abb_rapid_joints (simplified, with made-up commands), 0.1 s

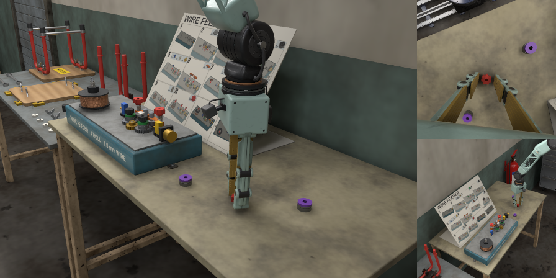R joints 4 51 96 0 33 24, 854 -60 850, 0 0 -100, 47 88 0, 48. Torso joints 157. Base. Camera 309 -644 1308, 57 73 -38, 79 -61 1
MoveAbsJ [4.2,51.1,96.1,0.3,32.8,23.6], v10, fine, tool0;
g_MoveTo 48.3;
Set_torso [157.3];
Set_base [0.0,0.0,0.0];

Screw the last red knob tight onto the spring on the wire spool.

MoveAbsJ [4.2,51.1,96.2,0.3,32.7,23.6], v10, fine, tool0;
g_MoveTo 8.3;
